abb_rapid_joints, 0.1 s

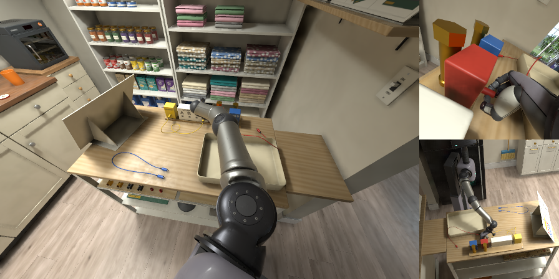R joints 83 61 63 38 75 85 -26, 391 -647 881, 11 -37 -92, -96 -29 0, 0, tips 13 31 89, 16 45 93, 6 38 52, -8 36 47. Torso joints 801. Base. Head -58 49. Camera 93 -72 1471, 34 -56 -76, -85 -52 0
MoveAbsJ [83.1,60.6,62.6,37.6,75.4,85.4,-26.3], vmax, fine, tool0;
g_MoveTo 0.0;
Set_thumb [13.3,30.7,89.1];
Set_index [15.5,45.0,93.1];
Set_middle [5.5,38.2,52.4];
Set_ring [-8.2,36.0,46.7];
Set_torso [801.5];
Set_base [0.0,0.0,0.0];
Set_head [-58.4,48.8];

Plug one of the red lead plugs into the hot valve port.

MoveAbsJ [83.9,61.5,62.5,39.6,74.8,85.7,-25.1], vmax, fine, tool0;
Set_thumb [17.3,48.3,79.1];
Set_index [20.0,27.9,78.4];
Set_middle [5.5,38.0,52.9];
Set_ring [-8.2,36.0,46.9];
Set_base [0.1,-0.1,0.0];
